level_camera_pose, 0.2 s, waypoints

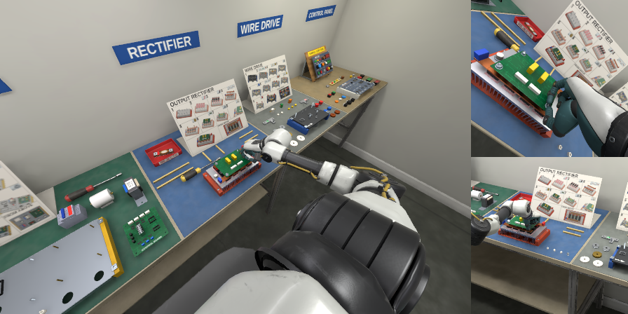R 63 616 538, -6 100 5, -74 -8 67, 0, tips 17 35 107, 23 55 108, 7 44 65, -10 41 58, -22 41 52. Base. Head -40 48. Camera 699, 0 74 67, 100 0 0
R516654384494600505426492567000t500500500i500500500m500500500r500500500l500500500 B500500500 E500500

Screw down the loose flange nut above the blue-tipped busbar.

R516654384496600508449491585000t502512493i498490494m500501498r500500499l500500499
